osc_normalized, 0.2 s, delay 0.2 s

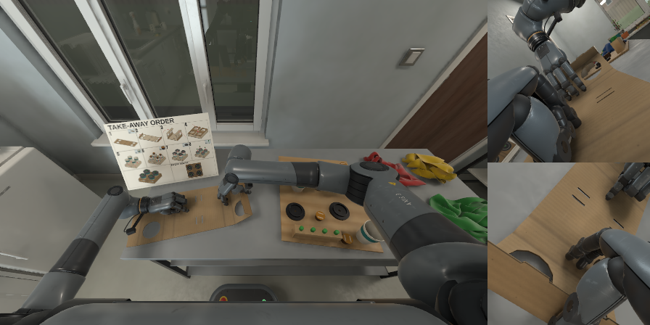R 473 30 40, 8 -38 -92, -19 90 -38, 92, tips 17 -10 123, 28 99 125, 6 97 125, -17 99 121. L 431 243 13, 15 -63 -77, -18 74 -64, 0, tips 23 -44 81, 23 -47 124, 6 -44 75, -13 -40 67. Base. Head 0 49. Camera 124 -3 654, 66 0 -75, 0 -100 0

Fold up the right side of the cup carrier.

[-0.028, 0.162, 0.099, 0.107, 0.020, -0.004, -0.61, -0.001, 0.009, 0.002, 0.000, 0.000, 0.000, 0.000, 0.000, 0.000, 0.000, 0.000, 0.000, 0.000, 0.000, 0.000, 0.000, 0.000, 0.000, 1.00, 0.000, 0.000, 0.000, 0.000, 0.007, -0.007, 0.000, 0.000, 0.000, 0.000, 0.000, 0.000, 0.000, 0.000, 0.000, 0.000, 0.000]
